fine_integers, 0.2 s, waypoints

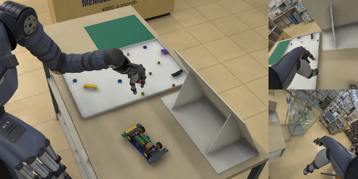R 472 -189 468, 0 0 -100, 100 0 0, 96, tips 15 -12 123, 21 106 124, 4 106 125, -13 107 122, -28 104 102. L 410 437 104, 14 -9 -99, -18 -98 6, 21, tips 15 -21 125, 15 -72 126, 7 -43 74, -10 -39 66, -22 -39 59. Base. Camera 789 -418 1010, -30 65 -70, 91 42 0
47226,-18924,46807,-22217,-22195,5,9600,1494,-1206,12306,2111,10565,12424,395,10633,12532,-1254,10669,12163,-2810,10437,10222,40956,43681,10423,30458,-2755,2202,2107,1506,-2141,12481,1530,-7175,12588,654,-4321,7388,-986,-3949,6562,-2150,-3931,5917,0,0,0

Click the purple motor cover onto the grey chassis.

47249,-18928,46778,-22224,-22196,10,9600,1492,-1200,12307,2112,10562,12425,393,10631,12533,-1256,10666,12164,-2811,10436,10223,39292,48820,10110,30975,-1219,2434,2104,1520,-2139,12483,1525,-7159,12585,649,-4362,7344,-990,-4036,6570,-2129,-3932,5921,5,2,-4
